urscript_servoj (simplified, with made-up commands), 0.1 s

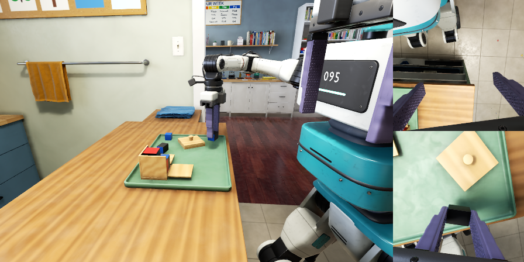R joints 111 73 -105 124 98 -91 -96, 359 -314 74, 0 0 -100, -55 -84 0, 41. L joints 125 47 -75 124 -46 107 -93, 262 172 269, 0 0 -100, 0 100 0, 128. Torso joints 290. Base. Camera 493 442 350, -9 -94 -33, -100 10 -1
right: servoj([1.9321, 1.2764, -1.8364, 2.1714, 1.7020, -1.5838, -1.6790])
right: rq_move(173)
left: servoj([2.1732, 0.8158, -1.3115, 2.1599, -0.8069, 1.8669, -1.6206])
left: rq_move(0)
set_torso([0.290])
set_base([0.000, 0.000, 0.0000])

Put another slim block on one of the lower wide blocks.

right: servoj([1.9601, 1.1658, -1.8254, 2.0760, 1.7557, -1.5925, -1.4970])
right: rq_move(181)
left: servoj([2.1742, 0.8157, -1.3108, 2.1586, -0.8056, 1.8678, -1.6209])
